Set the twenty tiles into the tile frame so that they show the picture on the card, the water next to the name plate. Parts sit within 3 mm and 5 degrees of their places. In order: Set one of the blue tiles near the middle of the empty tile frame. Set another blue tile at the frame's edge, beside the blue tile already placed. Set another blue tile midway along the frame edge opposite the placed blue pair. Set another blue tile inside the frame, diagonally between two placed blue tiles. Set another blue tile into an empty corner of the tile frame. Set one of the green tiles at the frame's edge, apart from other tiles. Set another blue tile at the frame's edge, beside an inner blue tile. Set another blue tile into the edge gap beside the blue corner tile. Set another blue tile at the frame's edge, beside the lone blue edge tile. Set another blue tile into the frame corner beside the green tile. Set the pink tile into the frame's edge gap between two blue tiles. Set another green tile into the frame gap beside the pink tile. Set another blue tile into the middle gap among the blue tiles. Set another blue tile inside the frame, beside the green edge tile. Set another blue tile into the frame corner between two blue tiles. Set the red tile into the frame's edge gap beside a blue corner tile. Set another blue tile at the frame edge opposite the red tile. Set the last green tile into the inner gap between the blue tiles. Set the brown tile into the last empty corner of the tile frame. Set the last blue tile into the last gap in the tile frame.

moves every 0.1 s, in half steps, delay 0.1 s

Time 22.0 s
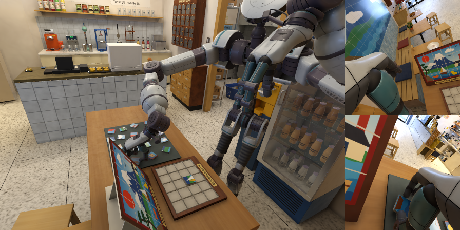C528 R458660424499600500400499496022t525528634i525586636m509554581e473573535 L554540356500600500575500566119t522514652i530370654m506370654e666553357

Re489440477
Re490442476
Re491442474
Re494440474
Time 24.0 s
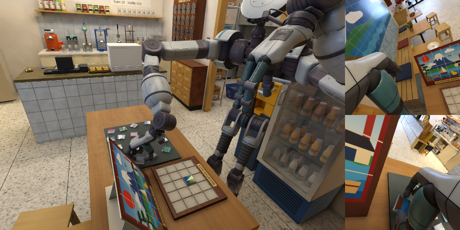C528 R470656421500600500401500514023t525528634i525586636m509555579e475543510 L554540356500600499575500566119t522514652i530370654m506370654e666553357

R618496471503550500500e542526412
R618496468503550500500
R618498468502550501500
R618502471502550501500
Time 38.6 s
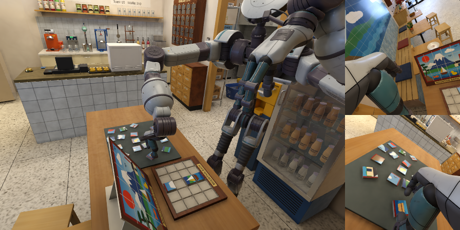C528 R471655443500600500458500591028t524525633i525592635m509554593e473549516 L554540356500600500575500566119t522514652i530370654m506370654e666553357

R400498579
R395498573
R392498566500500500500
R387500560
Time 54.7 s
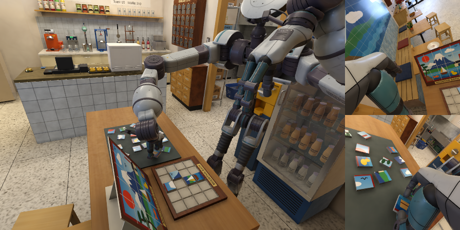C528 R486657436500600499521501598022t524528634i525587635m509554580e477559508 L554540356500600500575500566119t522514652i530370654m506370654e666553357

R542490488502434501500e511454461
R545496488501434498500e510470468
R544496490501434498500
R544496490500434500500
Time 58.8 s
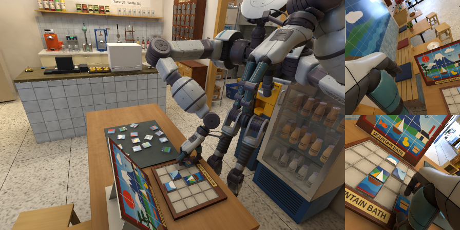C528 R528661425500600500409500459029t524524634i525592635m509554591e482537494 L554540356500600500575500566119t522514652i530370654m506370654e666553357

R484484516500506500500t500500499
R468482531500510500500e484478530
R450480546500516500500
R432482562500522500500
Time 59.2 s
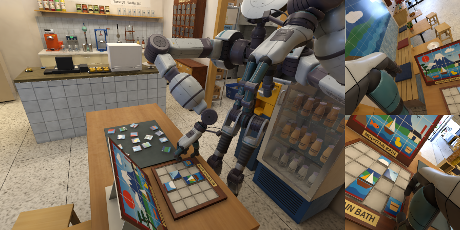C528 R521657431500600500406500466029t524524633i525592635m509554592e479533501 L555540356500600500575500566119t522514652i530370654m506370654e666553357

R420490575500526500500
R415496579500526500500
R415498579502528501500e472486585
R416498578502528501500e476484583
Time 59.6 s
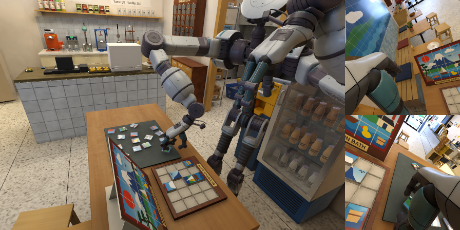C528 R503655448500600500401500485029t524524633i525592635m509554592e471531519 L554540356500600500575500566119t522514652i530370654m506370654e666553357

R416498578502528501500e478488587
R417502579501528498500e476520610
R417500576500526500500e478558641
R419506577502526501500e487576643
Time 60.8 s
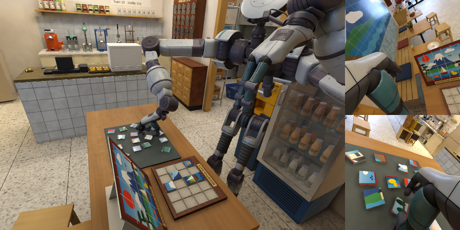C528 R469659480500600500403500523029t524524633i525592635m509554592e466542564 L554540356500600500575500566119t522514652i530370654m506370654e666553357

hold
R502508501500508500500
R502516501500514500500
R502518501
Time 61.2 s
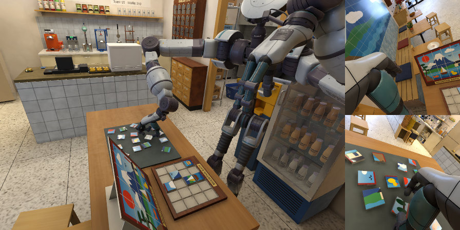C528 R470661480500600500404500528029t524524633i525592635m509554592e466544562 L555540356500600499575500566119t522514652i530370654m506370654e666553357

R501514498t500501500i500499499
R500510500t500505500i501496500
R500508500i501495500
Rt500505500i501495500
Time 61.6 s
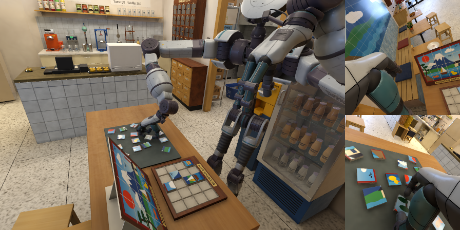C528 R470663480500600500404500529024t524527633i525589635m509554592e466545561 L554540356500600499575500566119t522514652i530370654m506370654e666553357

R500502500i500495500
Rt500498500i500499500
Rt500503499i500495498m500500499
Rt500508497i501491496m500499496
Rt501512497i502488496
R500498500m500500496
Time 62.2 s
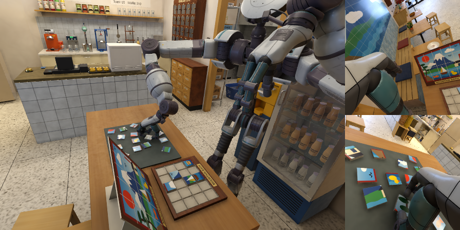C528 R470663480500600500404500528022t524528633i525587635m509554589e466546561 L554540356500600500575500566119t522514652i530370654m506370654e666553357

R500490500t501513496i502487495m500500496
R501480498i502487495m500500496
R505478489500508500500m500500496
R512480476500516500500
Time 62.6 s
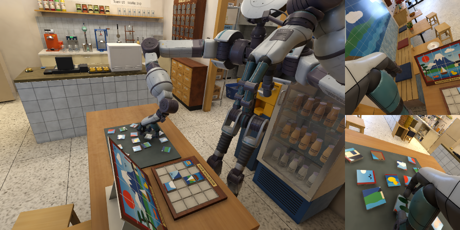C528 R470660479500600500405500531022t524528634i525587635m509554584e466544561 L554540356500600499575500566119t522514652i530370654m506370654e666553357

R522482455500528500500m500500496e499502433
R531480431502542501500
R542484410502554501500
R551490397502564501500m500501498
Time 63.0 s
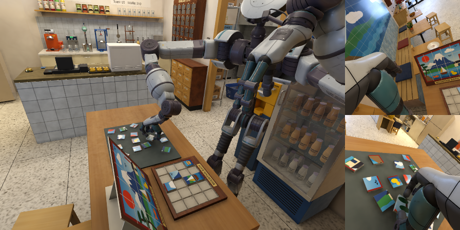C528 R476656466500600499418500557022t524528634i525587635m509554581e467547543 L554540356500600499575500566119t522514652i530370654m506370654e666553357

R555494392503568500500e529542362
R556498393501568498500e536518356
R555498392500568500500e545492353
R555498392502570501500e550500367
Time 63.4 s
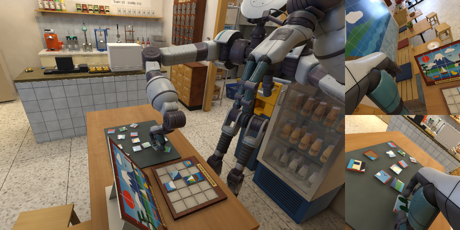C528 R488656443500600500456500590023t524528634i525587635m509555579e474552513 L554540356500600499575500566119t522514652i530370654m506370654e665553357

R553496390500570500500m500501499e556510383
R555502394500568500500e557514391
R552498392500568500500e559520402
R553496390498568499500e562534416
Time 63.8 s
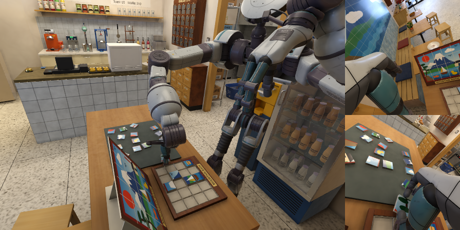C528 R501655417500600501513499599023t524528634i525587635m509556578e487555489 L554540356500600499575500566119t522514652i530370654m506370654e665553357

R553498393497568500500e564540427
R553498393497568500500e567538430
R553502393497568500500e569536434
R553502393497568500500e570542439
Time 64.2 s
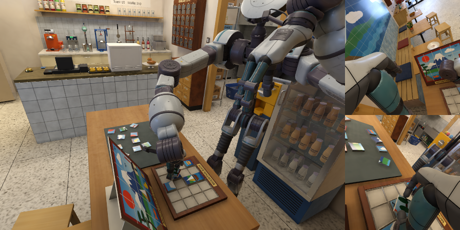C528 R511655397500600501555499583023t524528634i525587635m509556578e502563473 L554540356500600499575500566119t522514652i530370654m506370654e666553357

R551506397497566500500e574552447
R547512403497562500500e576546451
R538518422496550502500e567528457
R528518439496538502500e556514466
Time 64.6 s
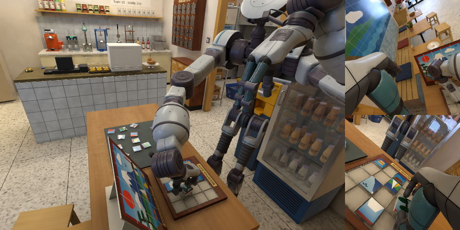C528 R522657375501600501588499548023t524528634i525587635m509556578e520572461 L554540356500600499575500566119t522514652i530370654m506370654e666553357

R518514461496526502500
R508508479496514502500
R500504490
hold
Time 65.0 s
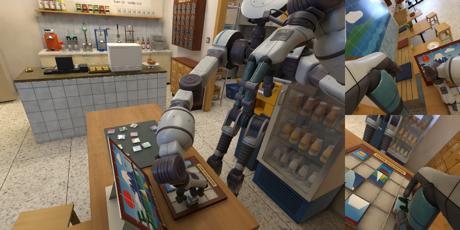C528 R524659371500600500592500540023t524528634i525587635m509556578e525573457 L554540356500600499575500566119t522514652i530370654m506370654e666553357

hold
hold
R500506500
R502512501500502500500
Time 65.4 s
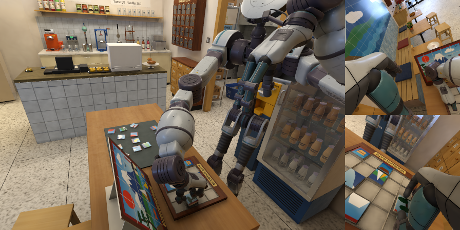C528 R524659371500600499592500540023t524528634i525587635m509556578e525573458 L554540356500600499575500566119t522514652i530370654m506370654e666553357

R502512501
R500508500500500500500
R500508500
R500508500
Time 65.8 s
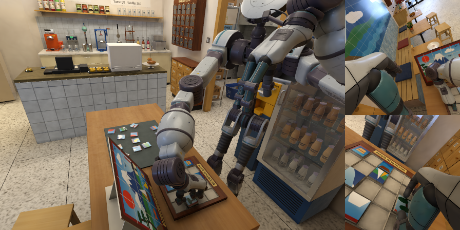C528 R524662371500600500592500539023t524528634i525587635m509556578e527574457 L554540356500600499575500566119t522514652i530370654m506370654e666553357

R500506500
R501504498t500510497i501490497
R500506500t500503499i500497499
Rt500499500i500501500
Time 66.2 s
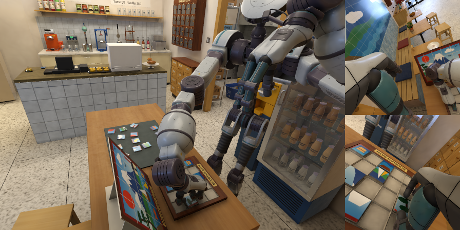C528 R524663371500600499592500539023t525528634i525587635m509556578e528575457 L554540356500600499575500566119t522514652i530370654m506370654e666553357

R500506500
Rt500498500
Ri500502500
Rt500497500i500504500
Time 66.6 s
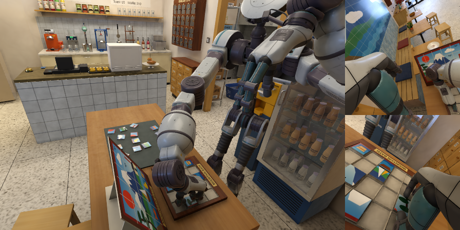C528 R524663371500600500592500540025t525526634i525588635m509556578e528575456 L554540356500600500575500566119t522514652i530370654m506370654e666553357

Ri500504500m500499504
Ri499503500m500499507
R500498500m500500507
R500490500m500500508
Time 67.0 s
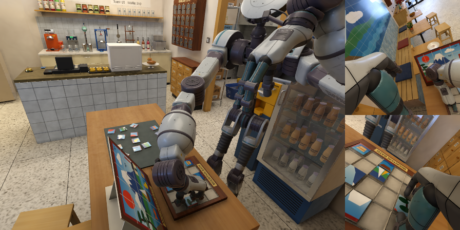C528 R524663371500600500592500540029t525524634i525592635m509555585e528575457 L554540356500600500575500566119t522514652i530370654m506370654e666553357

R499480502m500500507
R493480510500498500500m500499506
R487484522501496498500
R474484543501494498500
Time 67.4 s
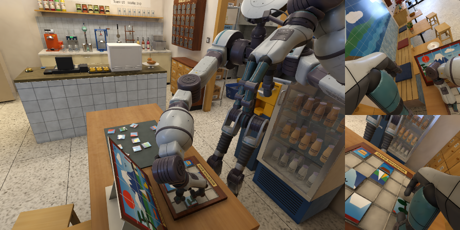C528 R523659373500600500591500541029t525524634i524592635m509554592e521573460 L555540356500600500575500566119t522514652i530370654m506370654e666553357

R461480563500490500500
R447484585500486500500e403498586
R440490602500484497500
R435496609502484497500
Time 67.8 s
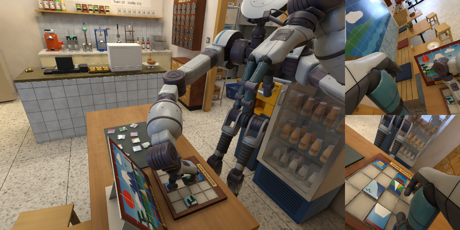C528 R513656390499600499587501549029t525524634i524592635m509554592e501572478 L554540356500600500575500566119t522514652i530370654m506370654e666553357

R434498607502484497500
R437500607501484498500
R435502609503482500500
R435500609503482500500
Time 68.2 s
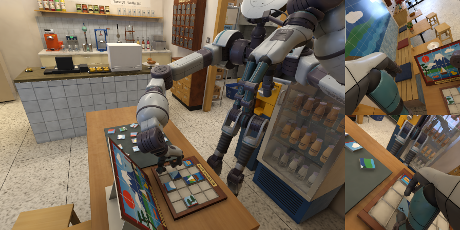C528 R500655413499600499580501560029t525524634i524592635m509554592e485571498 L554540356500600500575500566119t522514652i530370654m506370654e666553357

R435500609502484497500
R434500610501484498500
R434500610503482500500
R435500609503482500500
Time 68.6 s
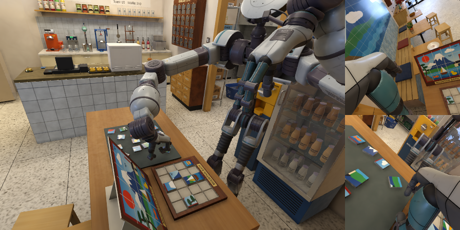C528 R486655436500600499572501570029t525524634i524592635m509554592e476568518 L554540356500600500575500566119t522514652i530370654m506370654e666553357

R435500606503484500500
R435500606503484500500
R437500607503482500500e478476583
R435500609503482500500e483474583
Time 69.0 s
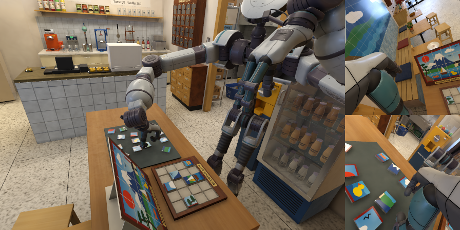C528 R472655459500600499562501578029t525524634i524592635m509554592e470564537 L554540356500600500575500566119t522514652i530370654m506370654e666553357

R437498607502484501500e487478584
R437498607502484501500e492480585
R437500607501484498500e494480581
R437500607501484498500
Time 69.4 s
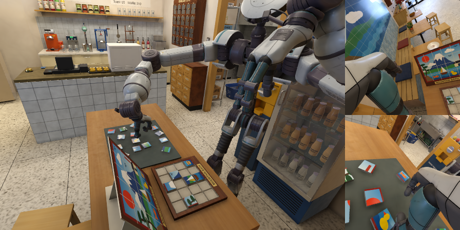C528 R457655485501600499551500586029t525524634i524592635m509554592e468559556 L554540356500600500575500566119t522514652i530370654m506370654e666553357

R436502604502484501500
R440508602502484501500
R445512596502484501500
R455516578502488501500
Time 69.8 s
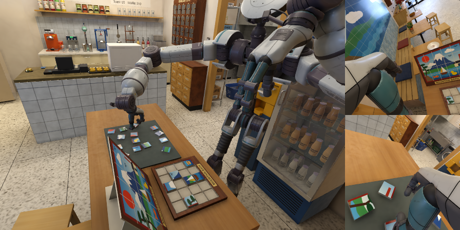C528 R446656505501600499542500591029t525524634i524592635m509554592e469557572 L554540356500600500575500566119t522514652i530370654m506370654e666553357

R465516556502492501500
R477514535502494501500
R488508521
hold
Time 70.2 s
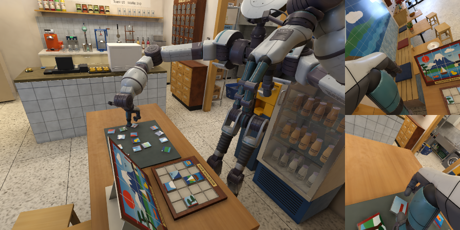C528 R440659514500600500537500593029t525524634i524592635m509554592e470556578 L554540356500600500575500566119t522514652i530370654m506370654e666553357

hold
hold
hold
R498510499500498500500
R499518502
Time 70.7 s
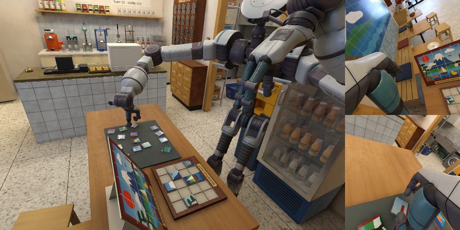C528 R440659514500600500537500593029t525524634i524592635m509554592e470557577 L554540356500600499575500566119t522514652i530370654m506370654e666553357

R500518500
R500512500t499501500i500498500
R500510500t500504499i501495500
R500508500e500496497
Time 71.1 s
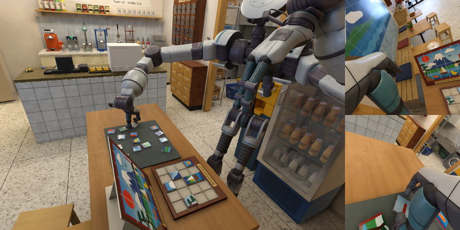C528 R440662514500600500536500593028t524524634i525591635m509554592e470558577 L554540356500600499575500566119t522514652i530370654m506370654e666553357

R500504500t500505500i501495500
Ri500495500
Rt500499500i500499500
Rt500503498i500495498m500500499
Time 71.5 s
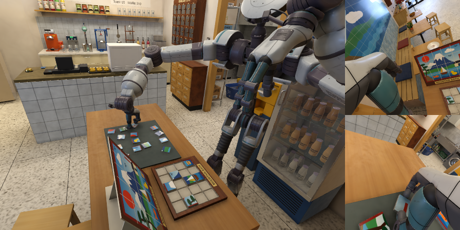C528 R440663514500600500536500593023t524527634i525586636m509554592e469558576 L554540356500600500575500566119t522514652i530370654m506370654e666553357

Rt501509497i502491496m500500496
Rt501513496i502488495
R500498500m500500496
R500490500t501514496i502486495m500500496
R501480498500498500500m500500496
